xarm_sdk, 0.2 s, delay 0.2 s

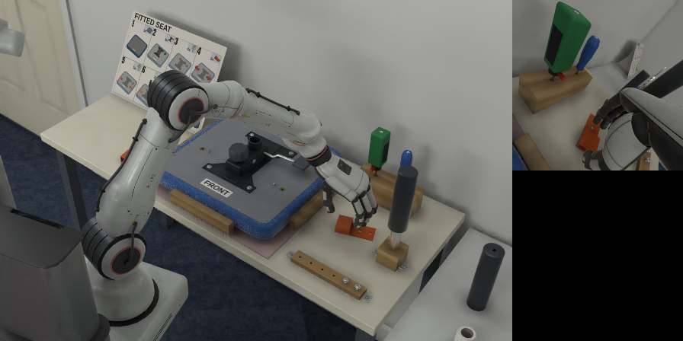R 566 -390 61, 1 0 -100, 8 -100 0, 59, tips 21 27 177, 30 106 179, 6 106 178, -18 107 173, -39 110 155. Base. Camera -748 -687 1298, 71 30 -64, 40 -92 0
arm.set_servo_cartesian([566.3, -390.3, 60.8, 180.0, -0.6, 4.8])
arm.set_gripper_position(365)
arm.move_thumb(21.4, 26.6, 176.8)
arm.move_index(30.1, 106.4, 178.7)
arm.move_middle(6.0, 106.3, 178.1)
arm.move_ring(-17.6, 106.8, 172.9)
arm.move_little(-39.4, 109.9, 154.9)
base.move(0.0, 0.0, 0.0)

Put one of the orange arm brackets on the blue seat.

arm.set_servo_cartesian([565.1, -391.5, 57.2, 180.0, -0.5, 4.8])
arm.move_thumb(22.2, 27.0, 176.8)
arm.move_index(30.1, 106.3, 178.7)
arm.move_ring(-17.6, 106.5, 172.8)
arm.move_little(-39.3, 110.1, 154.9)
